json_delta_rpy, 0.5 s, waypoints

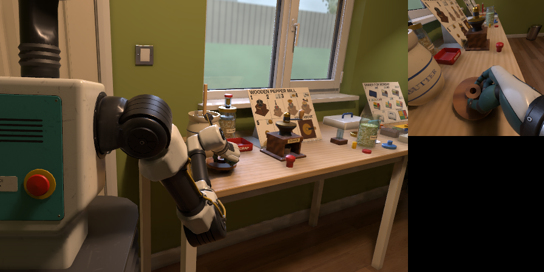R 604 -414 42, 64 19 -74, 28 -96 0, 22, tips 15 21 124, 15 72 125, 7 44 65, -9 40 58, -21 40 53. Base. Camera -515 -254 461, 96 -7 -28, -6 -100 4

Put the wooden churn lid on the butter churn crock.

{"arm": {"position": {"x": 0.9, "y": 0.8, "z": 124.4}, "rotation": {"roll": 0.0, "pitch": 0.0, "yaw": 0.1}, "grip": 0.08, "thumb": {"thumb_x": 1.4, "thumb_y": 17.3, "thumb_z": -4.0}, "index": {"index_x": 2.1, "index_y": -17.8, "index_z": -4.2}, "middle": {"middle_x": 0.0, "middle_y": 1.1, "middle_z": -2.6}, "ring": {"ring_x": -1.0, "ring_y": 1.0, "ring_z": -1.0}, "little": {"little_x": -0.2, "little_y": 1.4, "little_z": -1.9}}, "base": {"forward": 0.1, "left": -0.1, "turn_left": 0.0}}
